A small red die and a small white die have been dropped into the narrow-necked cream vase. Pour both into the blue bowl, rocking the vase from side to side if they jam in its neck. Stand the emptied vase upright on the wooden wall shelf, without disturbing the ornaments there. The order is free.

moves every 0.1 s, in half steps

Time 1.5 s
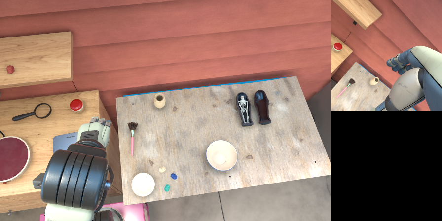C567 R461644290500600500486500599081t513490603i518589604m503590605r489590602l476588586e443686217

R499498498
R503504505499500503500
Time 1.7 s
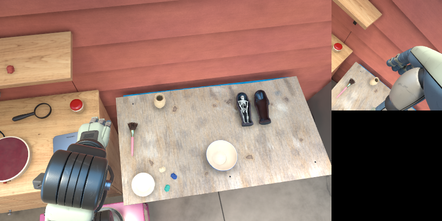C567 R461644291500600500486500599081t513490603i518589604m503590605r489590602l476588586e443686217

R509514516500502504500
R519528531499504507500
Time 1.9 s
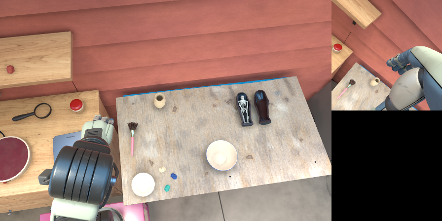C567 R463647293498600500487499599081t513490603i518589604m503590605r489590602l476588586e443686217

R530542545498504513500
R536558558495506516500
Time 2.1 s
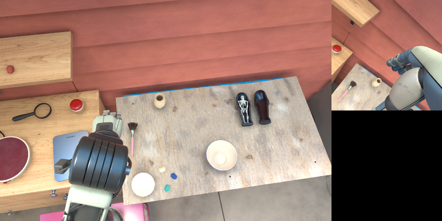C567 R466652299492600499488500599081t513490603i518589604m503590605r489590602l476588586e444687217

R540570565496508518500
R543578565495510516500
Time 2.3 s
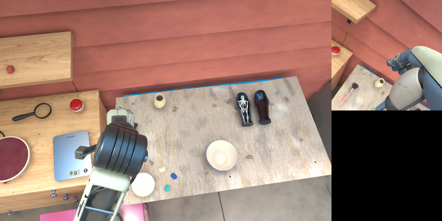C567 R471660306485599497492501600081t513490603i518589604m503590605r489590602l476588586e445686218

R542580564497510515500
R541580562497510515500
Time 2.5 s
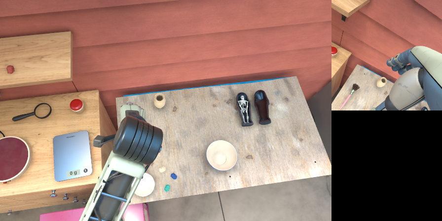C567 R474667312481598497494502600081t513490603i518589604m503590605r489590602l476588586e445686219

R540580560496512514500
R540584560496512514500
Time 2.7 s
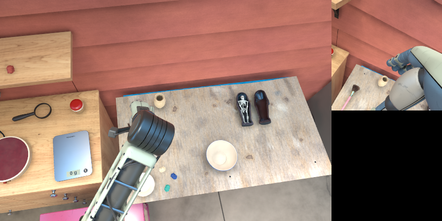C567 R480679321473596496500504600081t513490603i518589604m503590605r489590602l476588586e445686221

R540584556496512514500
R537584555497512515500
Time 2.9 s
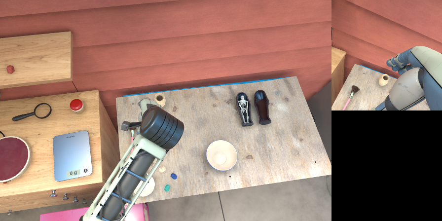C567 R484688327468595495504506600081t513490603i518589604m503590605r489590602l476588586e445685225

R537586555500514516500
R536588553504514516500
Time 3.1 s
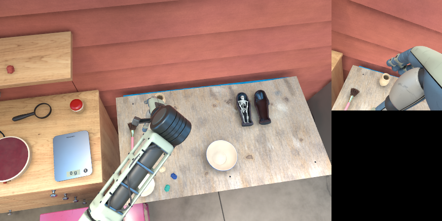C567 R488697333462592497508506599081t513490603i518589604m503590605r489590602l476588586e444684230

R538588552505514518500
R537588550506514519500
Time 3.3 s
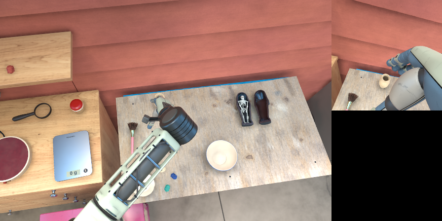C567 R492707339455589501513505599081t513490603i518589604m503590605r489590602l476588586e443684235

R535590551507514521500
R534590550510516522500
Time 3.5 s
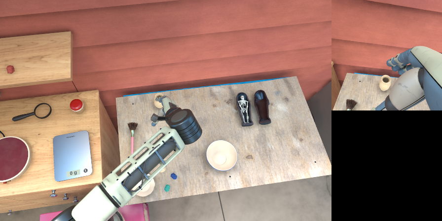C567 R496717345447585506518504598081t513490603i518589604m503590605r489590602l476588586e442683243

R534592550510516522500
R533592548511516524500
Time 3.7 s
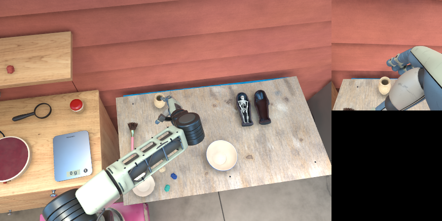C567 R499728351441580513523502597081t513490603i518589604m503590605r489590602l476588586e440683254

R533594548510516526500
R532594546510516526500
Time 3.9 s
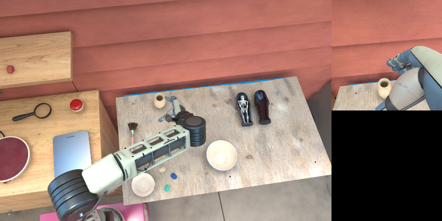C567 R503738357434573519529501596081t513490603i518589604m503590605r489590602l476588586e440685267

R530596547511516528500e515534619
R528596546511516528500e524540615
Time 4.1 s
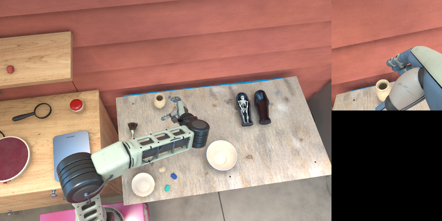C567 R506748362428564526534500594081t513490603i518589604m503590605r489590602l476588586e442689280

R527598545511516528500e534544603
R525598546513516527500e540548594
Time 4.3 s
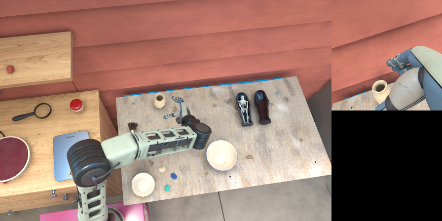C567 R509759368423555533540501592081t513490603i518589604m503590605r489590602l476588586e445693291

R522598545512516525500e543552591
R520598544511514524500e541554583
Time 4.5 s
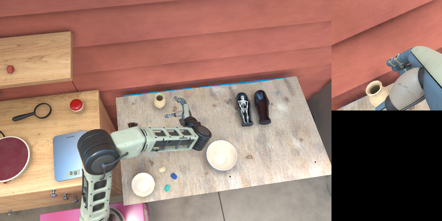C567 R511770373420546540545501589081t513490603i518589604m503590605r489590602l476588586e450699301

R515594544511514519500e539556575
R511588540510516515500e530550563
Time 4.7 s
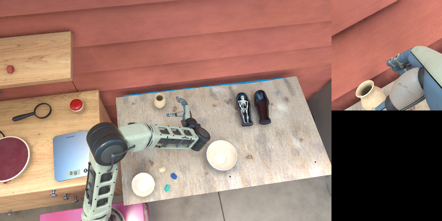C567 R513780379420538546550500587081t513490603i518589604m503590605r489590602l476588586e455705310

R506572531508514510500e520540548
R503552521503512505500e512530534
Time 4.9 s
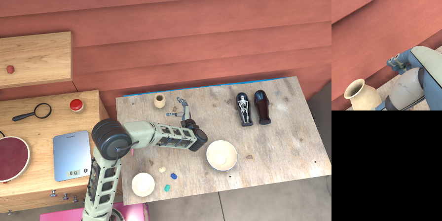C567 R514788382421535551554500584081t513490603i518589604m503590605r489590602l476588586e457710315

R501534513501508502500
R497518506
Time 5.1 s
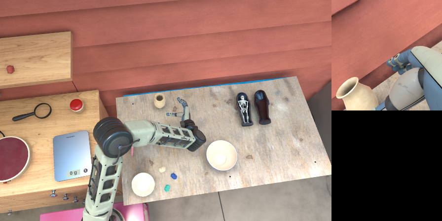C567 R514791383422534553556500583081t513490603i518589604m503590605r489590602l476588586e458712318

R498504501500502500500
hold
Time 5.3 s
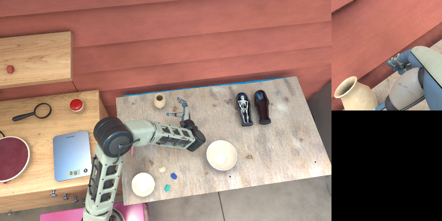C567 R514791384422534553556500583081t513490603i518589604m503590605r489590602l476588586e458713318

hold
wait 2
R496494497
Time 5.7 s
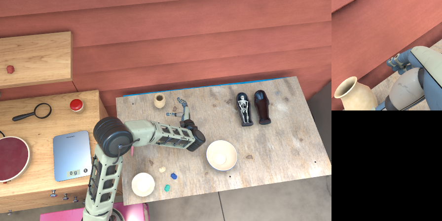C567 R514791384422534553557500582081t513490603i518589604m503590605r489590602l476588586e458713318

hold
R498494496
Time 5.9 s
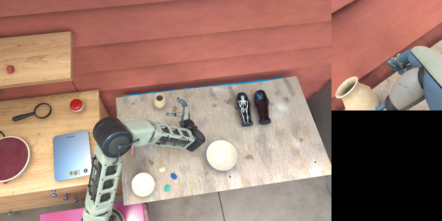C567 R514791384422534553557500582081t513490603i518589604m503590605r489590602l476588586e458713318

hold
hold
hold
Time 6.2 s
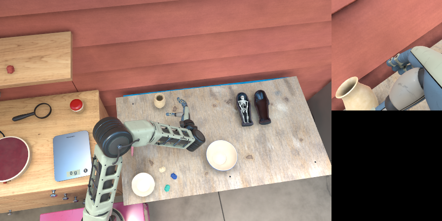C567 R514791383422534553557500582081t513490603i518589604m503590605r489590602l476588586e458712318

R490502503
R482510508
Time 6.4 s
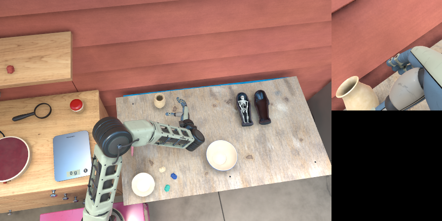C567 R513792384422534553556500583081t513490603i518589604m503590605r489590602l476588586e457713318

R466520517
R453526523
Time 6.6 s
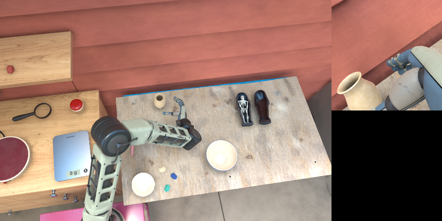C567 R509794387422534553556500583081t513490603i518589604m503590605r489590602l476588586e456713319

R447528529
R448524531t500504501i500496501m500496500r500496500l500497502
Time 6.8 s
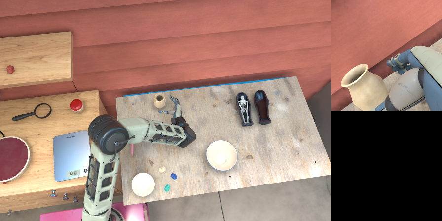C567 R503798390422534553557500582081t513490603i518589604m503590605r489590602l476588586e453714321

R454518525i500495501m500495500r500495500
R463514520t500508501i500492501m500492500r500492500l500494503
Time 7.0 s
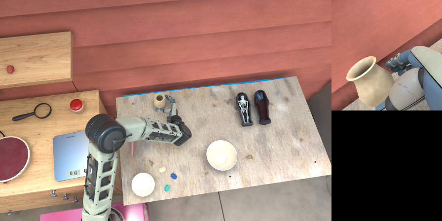C567 R499800393422534553557500582079t513493604i518584605m503586605r490586602l476585587e451714322

R474508514t500513500i500488500m500488500r500488500l501491504
R484504509t500512500i500488500m500488500r500488500l501491504
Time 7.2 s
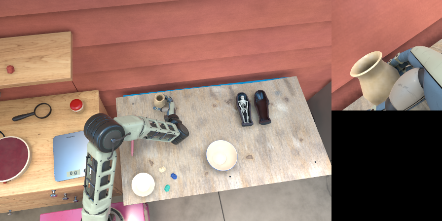C567 R496801394422534553556500583064t513501605i518577606m503578605r490578602l477580590e450715322

R492500502t500511500i500494500m500488500r500488500l500493503
Rt500512500i500505500m500488500r500488500l500492501
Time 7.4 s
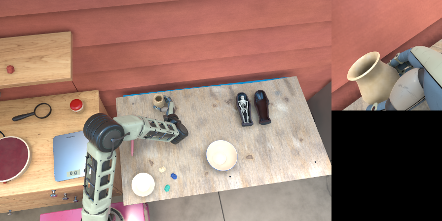C567 R496801395422534553557500582056t513505605i518574605m503573605r489572602l477575592e449715323

Rt500509500i500496500m500499500r500496500
Rt501528496i500485499m500495499r500497500
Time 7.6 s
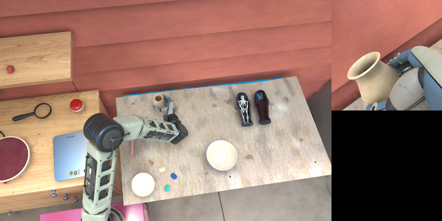C567 R496801395422534553556500583055t513506605i518575606m503573606r489570602l477570592e449715323

Rt503543487i499475497m501491498r501495499
Rt504547483i499476496m501487497
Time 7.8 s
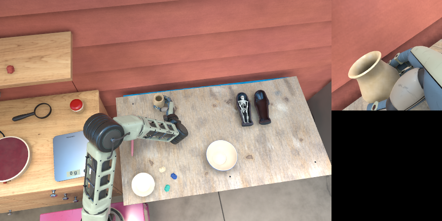C567 R496801395422534553556500583052t513509605i518574605m503573605r489571602l477570592e449715323

R499492498i499474496m501486497r501493499l500499500e493502504
R499482498m500485497
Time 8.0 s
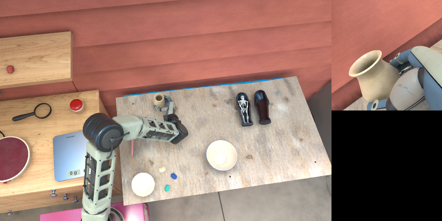C567 R496801395422534553556501583052t514510605i517574605m503574605r489571602l477570592e449715323

R501466497t503544484i500472496
R509442488501502502500
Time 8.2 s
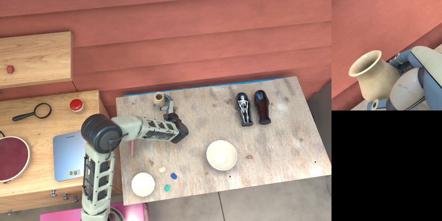C567 R496797394422534553557501582052t514509605i518574605m503573605r489571602l477569592e448713321

R520426478500504504500
R532424462496510514500
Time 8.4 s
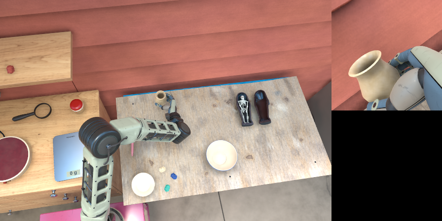C567 R499788392423532555558502581052t514509605i518574605m503573605r489571602l477569592e448709316

R541434450495518523500
R544448446496522530500
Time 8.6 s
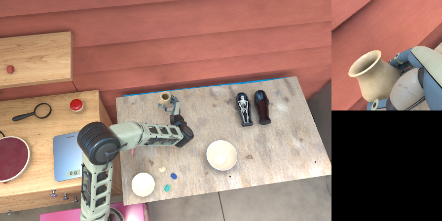C567 R504782386424525560564510576052t514509605i518574605m503573605r489571602l477569592e448704310

R543464449496522530500
R545474448496522530500e509484470
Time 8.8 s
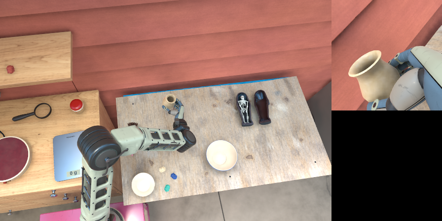C567 R507779382426520564567517572052t514509605i518574605m503573605r489571602l477569592e450702305

R542480447496522530500
R542482447497522531500t502544484
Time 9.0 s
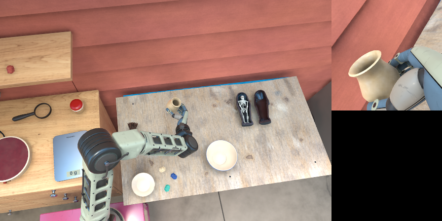C567 R514777376431511572571529564052t514509605i518574605m503573605r489571602l477569592e451700302

R543486449499522530500
R542490447500522530500
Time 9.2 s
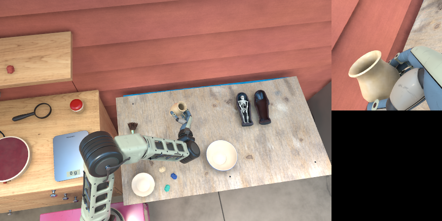C567 R519776370437503577572537558052t513509605i518574605m503573605r489571602l477569592e452699300

R544490446500522530500
R544492444501520531500
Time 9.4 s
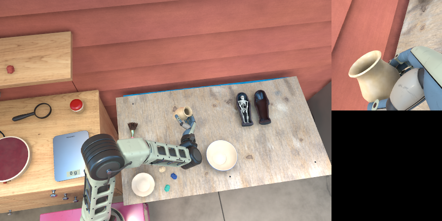C567 R524775365443496582572546552052t513509605i518574605m503573605r489571602l477569592e454698297

R546494443501520531500
R548496442502522529500
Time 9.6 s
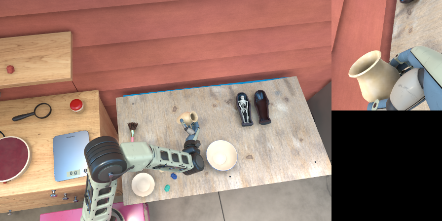C567 R530774359451490586570554547052t513509605i518574605m503573605r489571602l477569592e456697295

R550498438503522530500e520500491
R552500437504520532500e525504495
